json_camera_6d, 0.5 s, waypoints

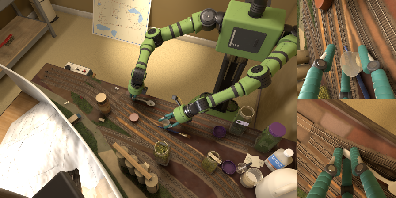R -87 -13 1277, -17 47 87, 78 -47 41, 15. L 83 122 1157, -73 41 55, 38 -41 83, 41. Camera 1069, -6 -55 -83
{"right": {"position": [-0.087, -0.013, 1.277], "rotation": [-0.601, -0.749, 0.281, 0.780, -0.472, 0.410], "gripper": 0.015}, "left": {"position": [0.083, 0.122, 1.157], "rotation": [-0.562, -0.814, -0.147, 0.384, -0.414, 0.825], "gripper": 0.041}}

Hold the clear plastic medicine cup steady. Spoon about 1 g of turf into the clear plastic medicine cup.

{"right": {"position": [-0.086, -0.022, 1.238], "rotation": [-0.637, -0.725, 0.263, 0.745, -0.489, 0.454], "gripper": 0.012}, "left": {"position": [0.086, 0.103, 1.117], "rotation": [-0.549, -0.824, -0.138, 0.376, -0.391, 0.840], "gripper": 0.040}}
